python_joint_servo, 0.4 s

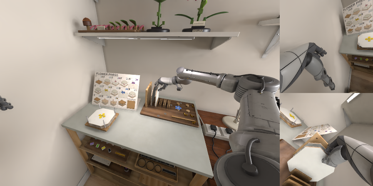R joints 60 87 -63 83 140 -30 -64, 726 -512 161, 47 10 -88, 64 64 42, 3, tips 17 42 135, 26 60 135, 7 62 136, -11 43 66. L joints 96 85 -74 104 -93 72 -137, 602 298 306, 0 0 -100, -100 0 0, 104, tips 9 10 133, 25 -112 135, 6 -113 135, -11 -113 131. Torso joints 685. Base. Head -27 30. Camera 136 -42 558, 77 -39 -51, -45 -89 0
right.servo_j([1.043, 1.518, -1.092, 1.446, 2.438, -0.516, -1.118])
right.gripper.move(0.003)
right.move_thumb(0.017, 0.042, 0.135)
right.move_index(0.026, 0.060, 0.135)
right.move_middle(0.007, 0.062, 0.136)
right.move_ring(-0.011, 0.043, 0.066)
left.servo_j([1.671, 1.486, -1.285, 1.810, -1.629, 1.251, -2.392])
left.gripper.move(0.104)
left.move_thumb(0.009, 0.010, 0.133)
left.move_index(0.025, -0.112, 0.135)
left.move_middle(0.006, -0.113, 0.135)
left.move_ring(-0.011, -0.113, 0.131)
torso.move(0.685)
base.move(0.000, 0.000, 0.000)
head.move(-0.467, 0.528)

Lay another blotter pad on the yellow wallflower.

right.servo_j([1.217, 1.530, -1.250, 1.465, 2.309, -0.563, -0.958])
right.gripper.move(0.000)
right.move_thumb(0.018, 0.057, 0.130)
right.move_index(0.024, 0.053, 0.133)
right.move_middle(0.006, 0.053, 0.132)
right.move_ring(-0.011, 0.044, 0.062)
left.servo_j([1.672, 1.487, -1.285, 1.809, -1.628, 1.252, -2.393])
